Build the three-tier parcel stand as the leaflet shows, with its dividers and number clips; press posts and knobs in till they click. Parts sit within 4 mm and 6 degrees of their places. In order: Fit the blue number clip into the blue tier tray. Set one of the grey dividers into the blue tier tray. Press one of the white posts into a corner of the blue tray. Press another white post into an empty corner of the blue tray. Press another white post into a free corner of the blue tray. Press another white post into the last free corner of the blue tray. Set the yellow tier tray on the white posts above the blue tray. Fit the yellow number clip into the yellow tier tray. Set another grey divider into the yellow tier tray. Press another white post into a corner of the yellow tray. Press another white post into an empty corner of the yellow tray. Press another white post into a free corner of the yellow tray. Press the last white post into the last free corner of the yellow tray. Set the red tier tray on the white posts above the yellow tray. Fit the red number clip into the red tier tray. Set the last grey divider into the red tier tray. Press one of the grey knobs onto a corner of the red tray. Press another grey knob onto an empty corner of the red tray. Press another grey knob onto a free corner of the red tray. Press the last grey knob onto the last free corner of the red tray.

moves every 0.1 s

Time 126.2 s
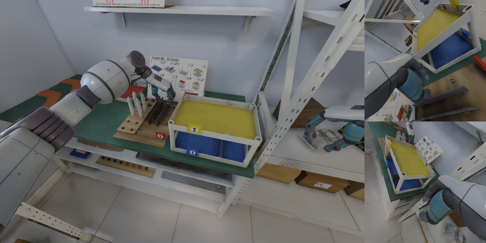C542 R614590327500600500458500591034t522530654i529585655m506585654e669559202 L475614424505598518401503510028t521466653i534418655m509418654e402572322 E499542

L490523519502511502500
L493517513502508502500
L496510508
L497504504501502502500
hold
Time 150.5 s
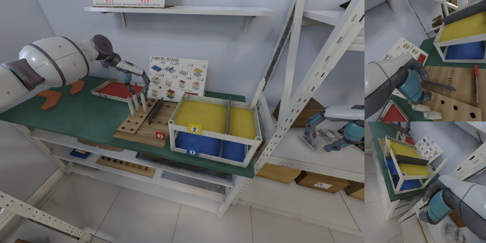C542 R614589328500600500458500591034t522530654i529585655m506585654e669559202 L439598423501600500411501455040t521472653i534412654m509412654e374544311 E499542

L451515509500495501500
L459512507500496500500
L471509506500497500500
L481505504
L491503502
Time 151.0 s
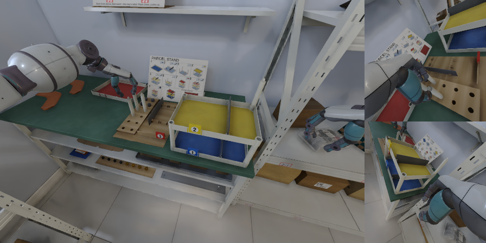C542 R614589328500600500458500591034t522530654i529585655m506585654e669559202 L423603427501600500413501450040t521473653i534412654m509412654e371548308 E499542

hold
hold
hold
hold
L500506500t500497500i500502500m500503500
L499514500500500501500t500496500i500503500m500505500e500502499
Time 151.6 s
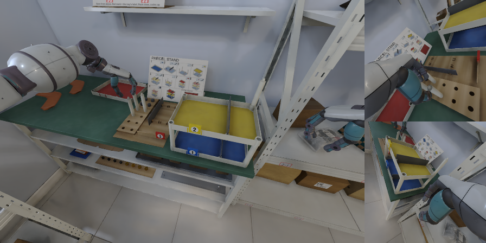C542 R614589328500600500458500591034t522530654i529585655m506585654e669559202 L422603427501600500413501450039t521472653i534413654m509412654e371548308 E499542

L499522500i500503500
L500524500t500497500i500503500m500505500
L500521500t500497500i500503500m500505500
L500514501i500503500m500505500
L500507500t500497500i500503500m500505500
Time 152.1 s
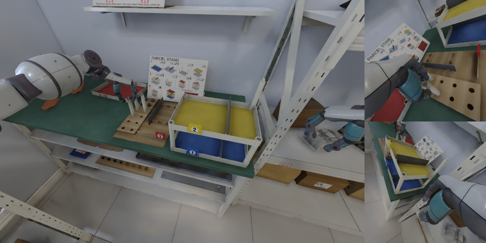C542 R614589328500600500458500591034t522530654i529585655m506585654e669559202 L422613427500600500413500450027t522467653i534418654m509421654e371552308 E499542

Lt500497500i500503500m500505500
Lt500497500i500503500m500505500
Lt500497500i500503500m500505500
Lt500497500i500503500m500505500
L500499501t500497500i500503500m500505500
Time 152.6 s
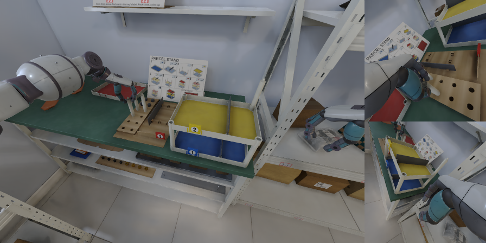C542 R614589328500600500458500591034t522530654i529585655m506585654e669559202 L422614427500600500413500450018t522463653i534422654m509428655e371552308 E499542

L500496500t500501501i500503501m501500500
L500491500i500504500m500499499
L503481498i500505500
L508473495i500506500e495485498
L522470487t500500499i500505500e491482494
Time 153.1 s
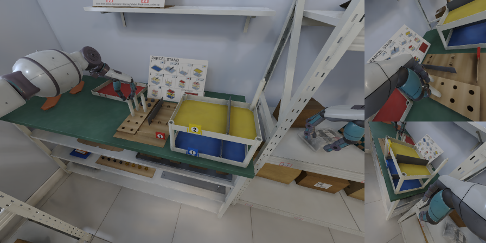C542 R614589327500600500458500591034t522530654i529585655m506585654e669559202 L423608426500600500413500450016t522464654i534429655m509428654e371549308 E499542

L535471479501500501500i500505500e488483491
L544471474t500497500i500502500e489485491
L545471473t501484497i499505498m500505498e491484492
L545471473501500500500t500498500i500502500m500500501e493484494
L545471473t499499500i500502500m500503501e497484498
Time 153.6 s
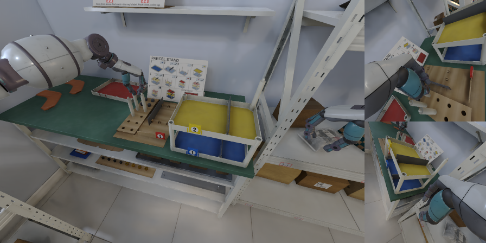C542 R614589328500600500458500591034t522530654i529585655m506585654e669559202 L443593414498600502414500450002t522455652i533435654m509430653e365541304 E499542

L545472473501501500500t499500501m500503501e499484499
L545472473501501500500i500501500m500505500
L545472473501500500500t500495500m500504500
L545472473501500500500t500495500
L545471473t500496500e509479506
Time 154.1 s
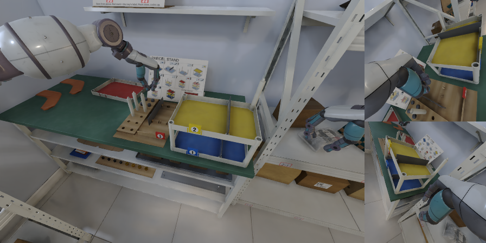C542 R614589328500600500458500591034t522530654i529585655m506585654e669559202 L465579400497600505413500450000t522453653i534436655m509435655e366533305 E499542

L546471473501501501500t500496500
L546470473t500494498i499503499m500503498
L545474473501500501500t502482493i498509496m499509495
L546476473t504471487i496515493m498514492e516481510
L547480472501500500500t503478490i497512495m499511494e519479511
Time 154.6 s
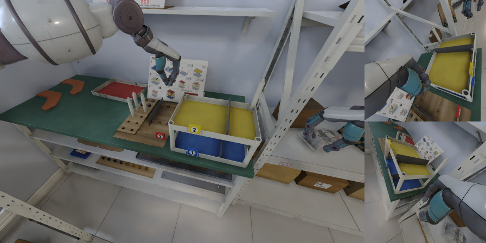C542 R614590328500600500458500591034t522530654i529585655m506585654e669559202 L486567388496600507413500450000t521448652i533437654m509438653e373523309 E499542

L550487470501501500500t502486494i499507497m500506497
L551490470t501494498i500504499m500502500
L551494470501500501500t500501500i501500500m499499501e526486515
L551495470501500501500t500503500i500499500m500498501e530483515
L552494469502500501500i500499500e533482515
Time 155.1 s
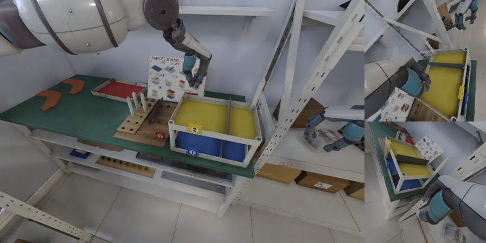C542 R614589328500600500458500591034t522530654i529585655m506585654e669559202 L513560371494599509413499451000t522449652i534437654m508437654e386514316 E499542

L552493469e533483514
L551495468502501500500e537484514
L551494469t501488496i498506498m499506497e539483513
L551495469501500501500t503476490i497512495m499511494
L551494470501500501500t503473488i496513494m499513493
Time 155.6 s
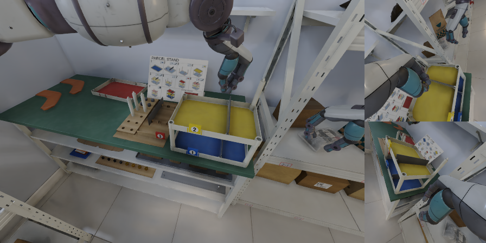C542 R614589327500600500458500591034t522530654i529585655m506585654e669559202 L536557357494599511413500451000t521448651i534437654m508438653e405505323 E499542

L551502470502500501500t502482492i497509496m499508495
L550509470t501490496i498505498m499504498e546491510
L549514471t500497499i500502500m500501500e546494509
L546516472501501500500t499504501i501499501m501497502e547495507
L541515475502501500500t499504501i501499500
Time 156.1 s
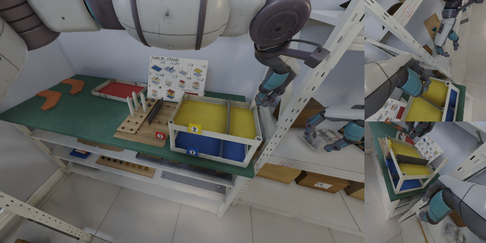C542 R614589327500600500458500591034t522530654i529585655m506585654e669559202 L563561341492599513413499451000t521448651i534436655m507437654e429501327 E499542

L534513480i500499500
L524509486501500500500m500499500
L516506490t500496498i499503499m500502498
L507503495t502483493i497509496m499508495
Lt503472487i496515493m499514492
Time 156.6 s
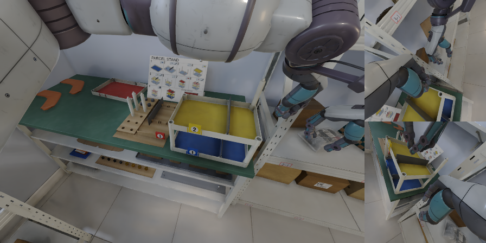C542 R613589327500600500458500591034t522530654i529585655m506585654e669559202 L574565334491598515413499451000t521448650i534437654m507437653e441501329 E499542

L499500500t502479491i497511495m499510495
Lt501488495i498506497m501505497
Lt500498499i498502499m503500500
Lt499504501i500500501m502497501
Lt499508502i501498501m501496502
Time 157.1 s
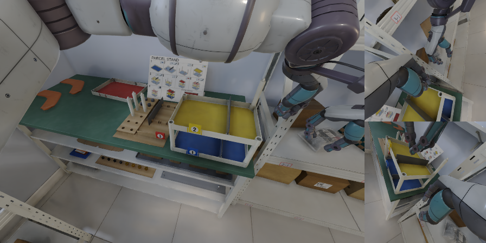C542 R614589327500600500458500591034t522530654i529585655m506585654e669559202 L574565334491598515413500451000t521444649i534437654m507438653e441501329 E499542

Lm500497502
L500500500i500499500
L495502503t499505501i500498500m499497501
L485504509t500511501i500489501m501488501
L472507517499500499500t500519502i502480501m501479501e470508500
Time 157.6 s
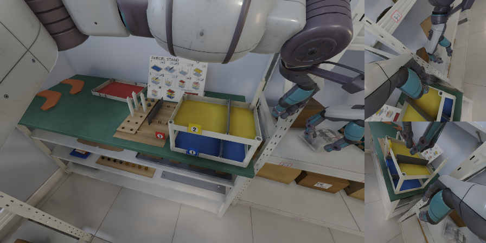C542 R613589327500600500458500591034t522530654i529585655m506585654e669559202 L573566334491598515413500451000t520453651i535434655m507434655e439502329 E499542

L460509525t501519501i500479500m501479500e457509498
L452511529498500499500i499487499m501487499
L449512530i498494499m501495499
L450512530498500499500e451518493
L451512530e452514490
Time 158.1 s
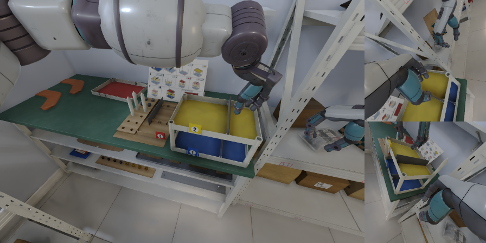C542 R614589327500600500458500591034t522530654i529585655m506585654e669559202 L552570347493599513413500452042t521473652i534411655m509411655e415509327 E499542

L451512530498499499500t500500501e454514489
L450512530t501499501i500501500m500501500e456515487
L449512530e459516486
L449513530499500500500e460517485
L450511530498500499500e463516484
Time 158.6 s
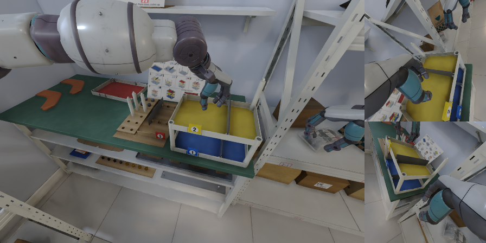C542 R614589327500600500458500591034t522530654i529585655m506585654e669559202 L525577364494599511413500451040t522473653i534412654m509412655e393517320 E499542

L450512530e467514484
L451512530498500499500e469515484
L450513530e471516484
L450513530e473515484
L450511530499499500500e475513484
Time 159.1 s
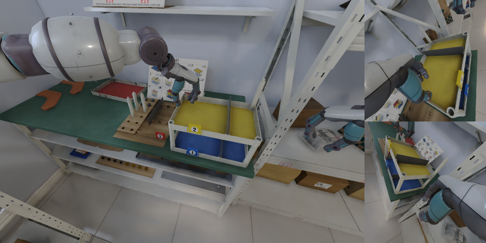C542 R614589328500600500458500591034t522530654i529585655m506585654e669559202 L503583377496600508413500451040t522473653i534412654m509412655e377525312 E499542

L450512530498499499500e479514486
L450512530e483514488
L450512530499500500500e484513488
L451512530499500500500e487513490
L451513530498500499500e489514492
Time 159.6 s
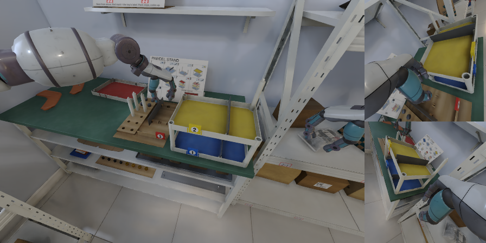C542 R614590328500600500458500591034t522530654i529585655m506585654e669559202 L478589393497600506413500451040t522473653i534412654m509412655e368533306 E499542

L450512530e491512493
L450512530e493512494
L450510530499499500500e496511496
L450513529498499500500e499512499
L450514530e501511501
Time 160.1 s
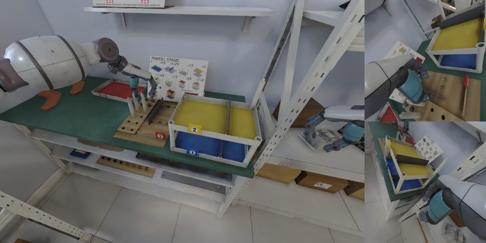C542 R614590328500600500458500591034t522530654i529585655m506585654e669559202 L451596409499600502413500450040t522473653i534412654m509412655e365539304 E499542

L451512530499500499500e504510504
L451512530e507510507
L455511527499500500500e509509507
L462509523e510507508
L471507517e508505506
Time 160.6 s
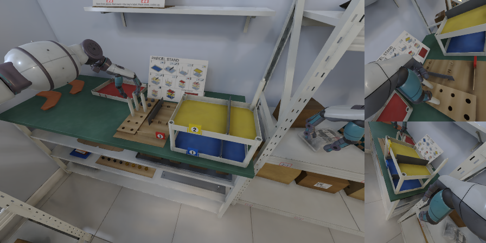C542 R614589328500600500458500591034t522530654i529585655m506585654e669559202 L428602423500600500413500450040t522473653i534412654m509412655e369544307 E499542

L480505512500499500500e506503505
L489502507
L495501503
hold
hold
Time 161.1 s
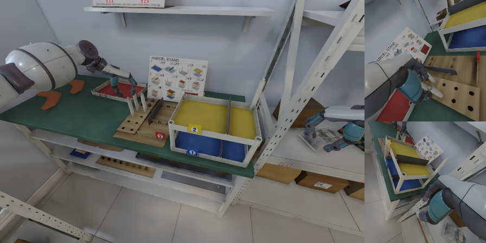C542 R614590328500600500458500591034t522530654i529585655m506585654e669559202 L422603427500600500414500450040t522473653i534412654m509412655e370545308 E499542

hold
hold
L500506501t500496500i500503500m500504500
L500513501t500495500i500505500m500505500
L500522500t500495500m500505500
L500525500t500495500i500505500m500505500
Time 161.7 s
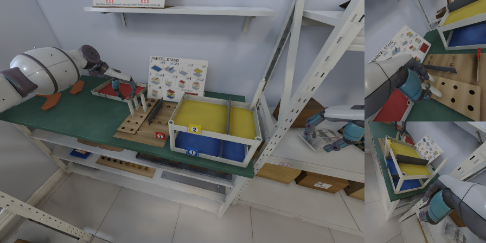C542 R614590328500600500458500591034t522530654i529585655m506585654e669559202 L422609427500600500414500450030t522467653i534417655m509417655e371547309 E499542

L500522500t500496500i500505500m500505500
L500515500t499496500i500505500m500505500
Lt499496500i500505500m500505500
L500502500t500495500i500505500m500505500
Lt500495500i500505500m500505500
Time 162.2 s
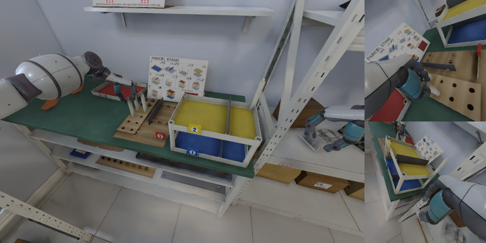C542 R614589328500600500458500591034t522530654i529585655m506585654e669559202 L422614427500600500414500450017t521461653i534424655m509424655e371551309 E499542

Lt500495500i499505500m500505500
Lt500499500i499501500m500501500
Lt501486496i498506498m500505497
Lt503474490i498512495m499511494
L500500500t504465485i497517493m499516492
L500496500t504467486i497517493
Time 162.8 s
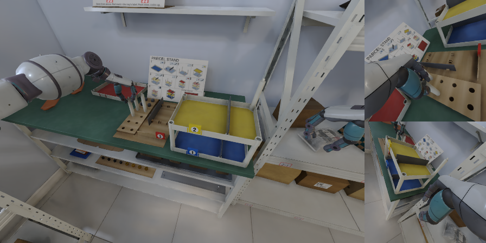C542 R614590328500600500458500591034t522530654i529585655m506585654e669559202 L422614427500600500414500450011t522458653i534426655m508427654e371551309 E499542

L500490500i497518493
L502480498e497487500
L508473495500501501500
L522469487
L536470479
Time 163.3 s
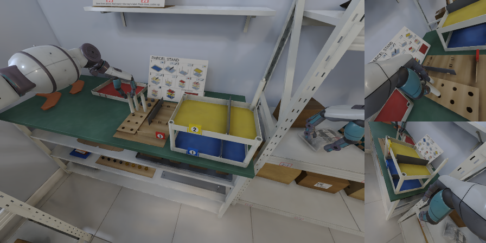C542 R614589327500600500458500591034t522530654i529585655m506585654e669559202 L425604424499600500413500450010t522457653i534426655m508427654e369545307 E499542

L544471474501500501500e489482491
L545471473e491481492
L545471472501500500500e493481494
L545472473501500500500e496483496
L545471473e498483497
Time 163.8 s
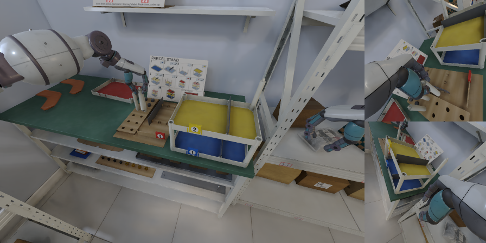C542 R614589327500600500458500591034t522530654i529585655m506585654e669559202 L445591412498600502413499450010t522457653i534426655m508427654e365536304 E499542

L545470474501501500500e501482499
L545472473501501500500e503482501
L545472473
L546472473501500500500
L546471473
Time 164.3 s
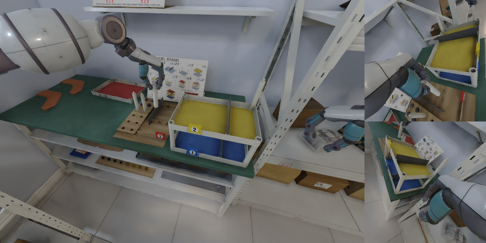C542 R614589328500600500458500591034t522530654i529585655m506585654e669559202 L470576398497600505413500451010t522457653i534426655m508427654e367527305 E499542

L545471473501500501500e512479507
L545472473e515475508
L547475472501501501500e517477509
L548479472e519481511
L549487470501501500500e522483512
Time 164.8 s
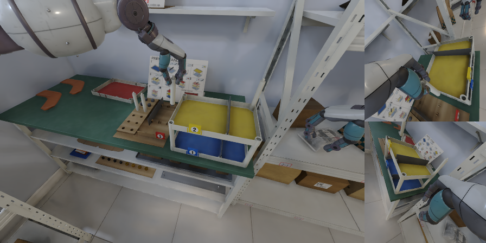C542 R614590328500600500458500591034t522530654i529585655m506585654e669559202 L493563384495600507413499451010t522457653i534426655m508427654e375517310 E499542

L550492470501500500500e523483512
L551495470501500500500e526483513
L552493470502500500500
L552494469502501501500
L551494469
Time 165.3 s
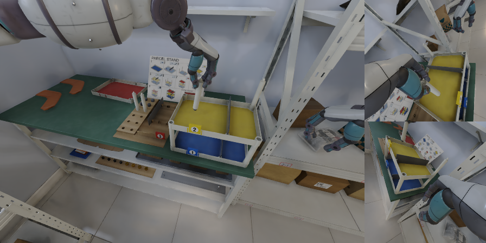C542 R614589328500600500458500591034t522530654i529585655m506585654e669559202 L515560370495599509413500451010t522457653i534426655m508427654e389508316 E499542

L551494469501500500500e538481513
L551494470501500500500
L552493469502501501500
L552495469e545483511
L551501470502500500500t502469487i496518493m499516492
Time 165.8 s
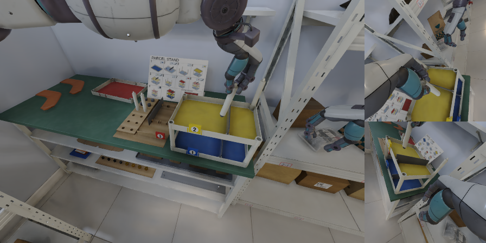C542 R614589327500600500458500591034t522530654i529585655m506585654e669559202 L544556353493599512412499452010t522457653i534426655m508427654e410499322 E499542

L550508470502500500500
L548515471e548494509
L547516473501500500500
L541515476501500500500
L534514479
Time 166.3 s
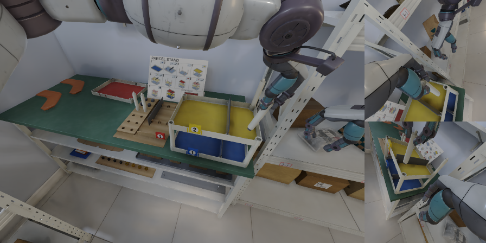C542 R614589328500600500458500591034t522530654i529585655m506585654e669559202 L565562340492599514413500452010t521457653i534426655m508427654e433496326 E499542

L524509485501501500500
L515506490
L507503495501500500500
hold
hold
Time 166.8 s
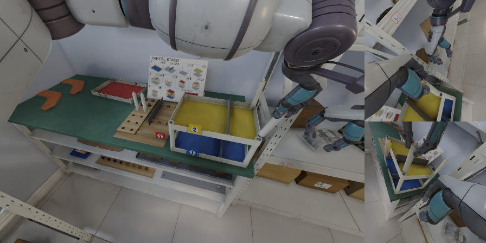C542 R614589328500600500458500591034t522530654i529585655m506585654e669559202 L574565334491598515412500452010t521457653i534426655m508427654e442497327 E499542

hold
hold
L498505500500500499500e498501500
L497509499500500498500e496504501
L497510500e495506502
L499507500e499503501
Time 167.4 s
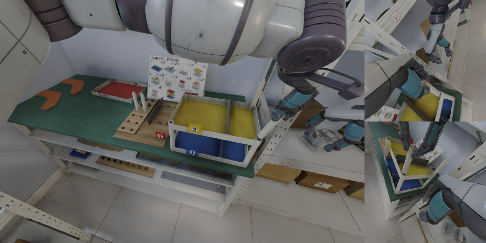C542 R614589327500600500458500591034t522530654i529585655m506585654e669559202 L574568334493599515412501452010t521457653i534426655m508427654e440498327 E499542

L501505498
L502503497
L498503503496500497500
L494504511493500495500
L493503512493500496500
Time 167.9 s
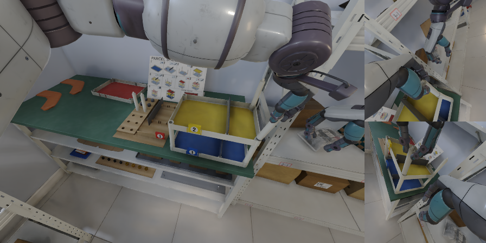C542 R613589328500600500458500591034t522530654i529585655m506585654e669559202 L573570335496599511412502452010t521457653i534426655m508427654e437501329 E499542

L496501506
hold
hold
hold
L500500500
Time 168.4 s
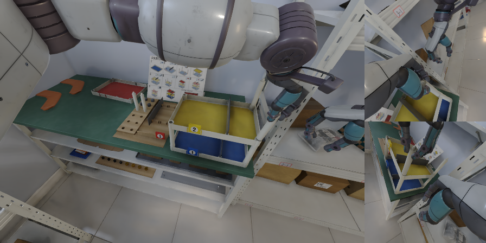C542 R613589328500600500458500591034t522530654i529585655m506585654e669559202 L572570336498600508412502452010t521457653i534426655m508427654e435503329 E499542

L499500502
L497502506496500498500
L495504510492500496500
L495509509493500496500
L497513504
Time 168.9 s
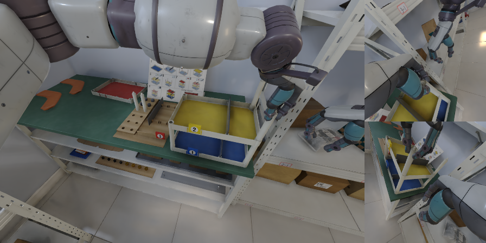C542 R614589327500600500458500591034t522530654i529585655m506585654e669559202 L571571338502600501412502452010t521457653i534426655m508427654e432508330 E499542

L499517500e500507502
L501519499t504468487e502506502
L501519501e502504501
L500519501e502507502
L500519501
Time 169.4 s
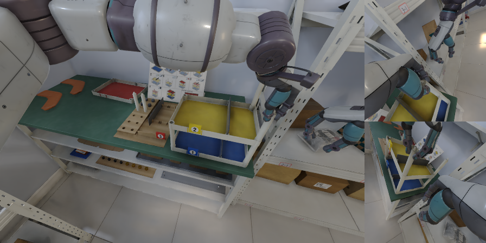C542 R614590328500600500458500591034t522530654i529585655m506585654e669559203 L572572339503600501413503452009t521456652i534426654m508427653e432509331 E499542

hold
hold
hold
hold
L501509501t502483494i499509497m500508497
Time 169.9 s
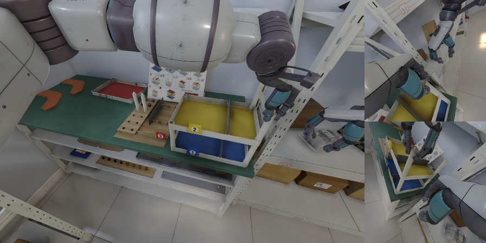C542 R614589328500600500458500591034t522530654i529585655m506585654e669559203 L572572339503600501413504452009t521456652i534426654m508427653e432509331 E499542

L501501501t500499500i500501500m500501500
L501500501t500501500i499500500m500499500
L500500500i499499500
Lt500499500i500499500m500499500
L500497500t500500499i500499500m500499500
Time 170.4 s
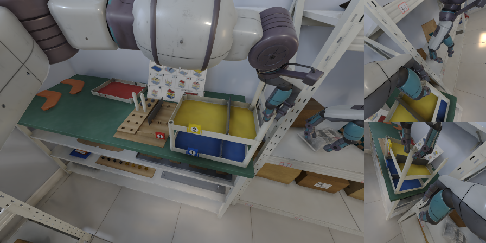C542 R613589328500600500458500591034t522530654i529585655m506585654e669559202 L571572338502600500412502452014t521459653i534424655m508426654e431508330 E499542

L500488500t500504499i500495499m500495499
L499479501t500509500i500491499m501490500
L492473505t500512501i500488500m501487501e493487495
L483474512i500492501m501491501e483489494
L470486522e471497494
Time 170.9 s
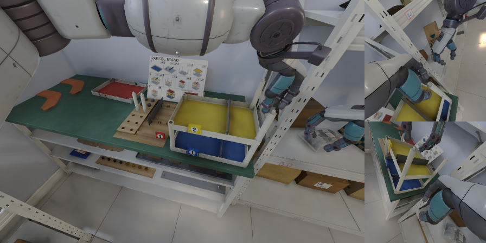C542 R613589328500600500458500591034t522530654i529585655m506585654e669559202 L568562341502600500412502452038t521471653i534412655m509412654e428504328 E499542

L459501530e464508495
L453513535
L452516536
L453517535
L454516534500499501500e465516492
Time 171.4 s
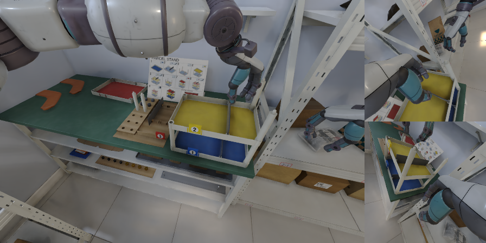C542 R614589327500600500458500591034t522530654i529585655m506585654e669559201 L547566357502600500412502452040t521472653i534411655m509411654e409512325 E499542

L454516534e468514491
L454516534e469514490
L454517534
L453515535
L453518534
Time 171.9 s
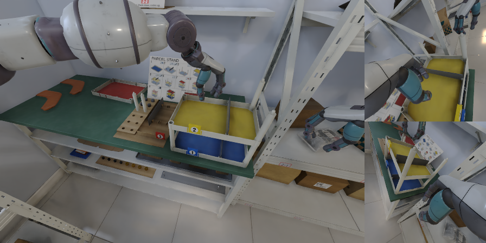C542 R614590328500600500458500591034t522530654i529585655m506585654e669559202 L524575374502600500413502451040t521472653i534411655m509411654e393521321 E499542

L454516534500500501500e477514490
L455515534
L454516534
L453515534
L453516534e485514492
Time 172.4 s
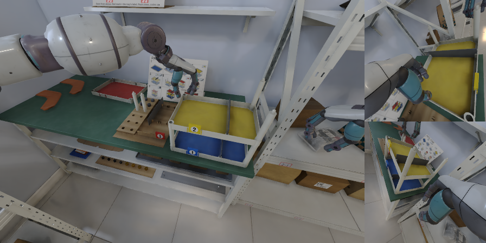C542 R613589328500600500458500591034t522530654i529585655m506585654e669559202 L503581390501600500413501451040t521472653i534411655m509411654e382529316 E499542

L453517535500499501500e488511493
L454516534e491513495
L454516534e493514496
L454517534e496513498
L454515535e499512500
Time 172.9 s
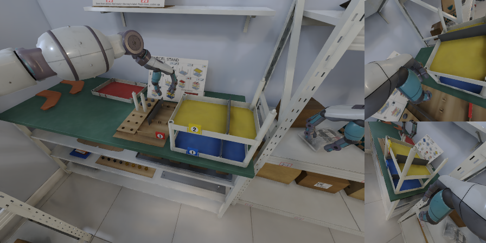C542 R614589327500600500458500591034t522530654i529585655m506585654e669559202 L477590409501600500413501451040t521472653i534411655m509411654e378536314 E499542

L454516534e501513501
L454516534e503513502
L455516533e506512504
L455516533500499501500e510511507
L456516532e513510508
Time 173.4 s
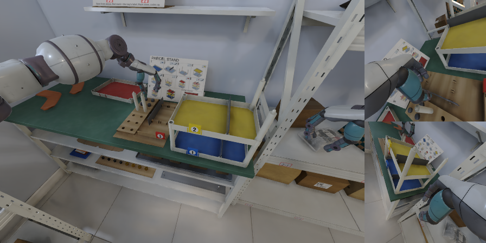C542 R614589328500600500458500591034t522530654i529585655m506585654e669559202 L454598426501600499413500451040t521472653i534411655m509411654e380542316 E499542

L461513529
L468511524
L477509517
L485505512
L493503505
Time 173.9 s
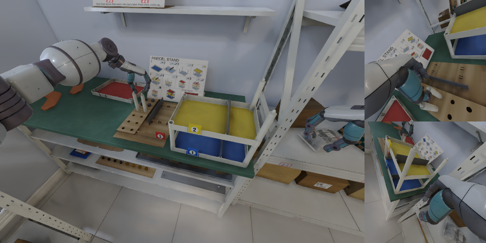C542 R614590328500600500458500591034t522530654i529585655m506585654e669559202 L440603437501600499413500450040t521472653i534411655m509411654e387547319 E499542

hold
L500500500
hold
hold
hold
L501506501t500495500i500505500m500503500
